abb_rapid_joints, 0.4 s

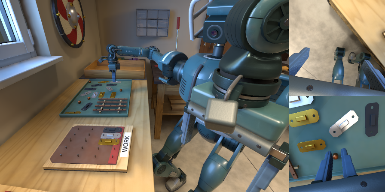R joints 84 114 -76 104 -85 98 22, 233 -584 92, 0 1 -100, -51 -86 -1, 19. L joints 142 47 -119 99 -55 97 -135, 415 243 250, 0 0 -100, 0 -100 0, 110. Torso joints 244. Base. Camera 613 307 455, -52 -72 -46, -82 58 2
T_ROB_R: MoveAbsJ [84.4,113.9,-75.7,104.4,-84.9,98.4,21.9], vmax, fine, tool0;
T_ROB_R: g_MoveTo 18.7;
T_ROB_L: MoveAbsJ [142.4,46.8,-119.2,99.3,-55.0,96.7,-134.5], vmax, fine, tool0;
T_ROB_L: g_MoveTo 110.0;
Set_torso [244.4];
Set_base [0.0,0.0,0.0];

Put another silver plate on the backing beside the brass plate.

T_ROB_R: MoveAbsJ [82.2,116.2,-76.5,87.1,-86.8,96.6,1.2], vmax, fine, tool0;
Set_base [-0.1,-0.1,0.0];
